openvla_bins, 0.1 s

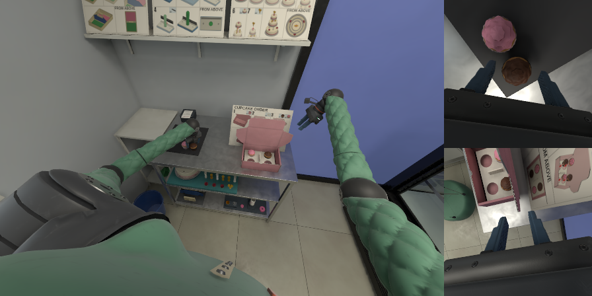R 472 -132 908, -42 58 70, 16 -71 69, 35. L -213 -32 1107, -15 51 85, 81 -43 40, 74. Base. Head 30 46. Camera 841, 0 -69 -72

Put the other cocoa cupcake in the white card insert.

128 128 128 128 128 128 82 128 131 131 128 128 128 172 128 128 128 128 128
